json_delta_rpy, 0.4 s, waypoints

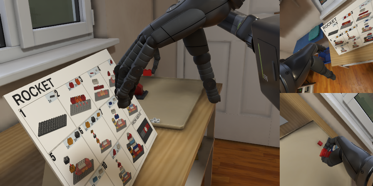R 480 -258 139, 1 0 -100, 99 -11 1, 25, tips 15 27 124, 24 67 125, 7 67 125, -10 42 56, -22 42 51. L 399 423 279, 0 0 -100, -100 0 0, 96, tips 15 12 123, 21 -106 124, 4 -106 125, -13 -107 122, -28 -104 102. Base. Camera 400 788 406, 10 -94 -32, -99 -10 -3

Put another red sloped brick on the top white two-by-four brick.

{"right": {"position": {"x": 26.5, "y": -30.6, "z": 17.4}, "rotation": {"roll": -0.2, "pitch": 0.2, "yaw": -34.8}, "grip": 0.11, "thumb": {"thumb_x": 3.1, "thumb_y": 31.5, "thumb_z": -12.3}, "index": {"index_x": -2.3, "index_y": -16.8, "index_z": -5.2}, "middle": {"middle_x": -1.5, "middle_y": -16.2, "middle_z": -6.3}, "ring": {"ring_x": -0.5, "ring_y": -0.5, "ring_z": 0.7}, "little": {"little_x": 0.3, "little_y": 0.0, "little_z": -0.2}}, "left": {"position": {"x": 0.3, "y": 0.0, "z": 0.1}, "rotation": {"roll": 0.0, "pitch": -0.1, "yaw": 0.0}}, "base": {"forward": -0.1, "left": -0.3, "turn_left": 0.0}}
